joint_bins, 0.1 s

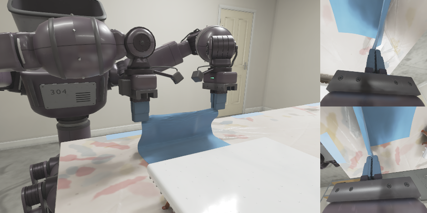R joints 131 25 -73 82 -86 95 -7, 659 156 1005, 6 -1 -100, 100 5 6, 2. L joints -2 119 36 105 111 -78 122, 644 418 1004, 6 -1 -100, -100 -4 -6, 2. Torso joints 96. Camera 1105 4 1147, -88 41 -24, 42 91 1

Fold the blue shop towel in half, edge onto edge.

127 125 126 115 124 125 117 0 117 139 129 116 134 140 121 1 127
